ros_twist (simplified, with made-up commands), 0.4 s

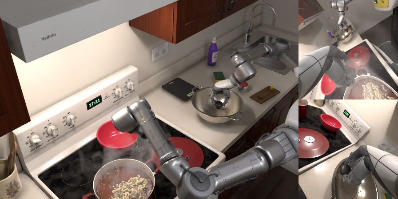R 517 -43 193, 0 0 -100, 93 38 0, 31, tips 14 24 134, 26 71 136, 7 71 135, -11 47 60. L 519 496 271, 0 0 -100, -17 98 0, 52, tips 13 -17 134, 25 -84 135, 7 -84 135, -11 -85 131. Base. Camera -188 1194 1248, 56 -57 -60, -72 -69 -1

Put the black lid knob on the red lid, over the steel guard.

right_twist: {linear: {x: 0.012, y: 0.236, z: -0.010}, angular: {x: 0.00, y: 0.00, z: 0.28}}
right_gripper: {position: 0.016}
right_thumb: {thumb_x: 0.000, thumb_y: 0.000, thumb_z: 0.002}
right_index: {index_x: 0.000, index_y: 0.000, index_z: 0.000}
right_middle: {middle_x: 0.000, middle_y: 0.000, middle_z: 0.000}
right_ring: {ring_x: 0.000, ring_y: 0.000, ring_z: 0.000}
left_twist: {linear: {x: 0.000, y: 0.000, z: 0.000}, angular: {x: 0.00, y: 0.00, z: 0.00}}
left_gripper: {position: 0.052}
left_thumb: {thumb_x: 0.000, thumb_y: 0.000, thumb_z: 0.000}
left_index: {index_x: 0.000, index_y: 0.000, index_z: 0.000}
left_middle: {middle_x: 0.000, middle_y: 0.000, middle_z: 0.000}
left_ring: {ring_x: 0.000, ring_y: 0.000, ring_z: 0.000}
cmd_vel: {linear: {x: 0.000, y: 0.000}, angular: {z: 0.000}}
